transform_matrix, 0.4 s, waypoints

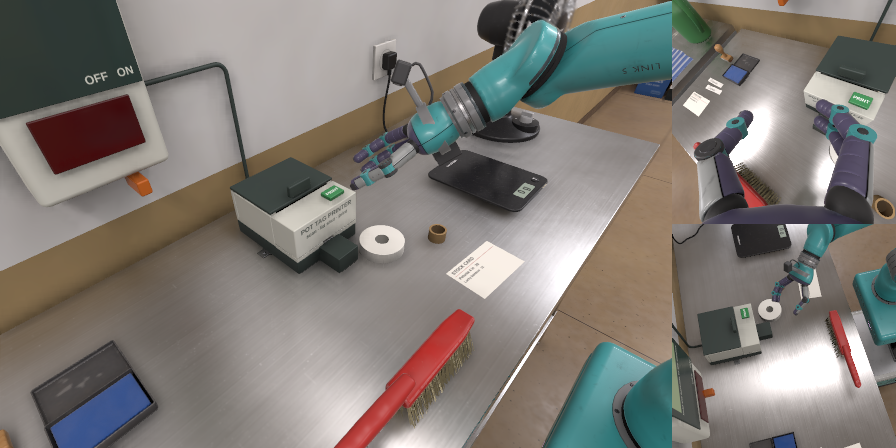R 498 105 230, 60 57 -56, 57 -80 -21, 63, tips 0 -39 122, 10 38 123, -10 38 123. Camera 216 439 492, 55 -55 -63, -72 -69 -3
matrix: 0.565 0.566 0.600 0.498 0.195 -0.798 0.570 0.105 0.802 -0.205 -0.561 0.230; gripper: 0.063; thumb: 0.000 -0.039 0.122; index: 0.010 0.038 0.123; middle: -0.010 0.038 0.123

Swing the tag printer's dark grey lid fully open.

matrix: 0.721 0.174 0.671 0.590 0.072 -0.982 0.177 0.081 0.689 -0.079 -0.720 0.191; gripper: 0.064; index: 0.010 0.039 0.123; middle: -0.010 0.039 0.123
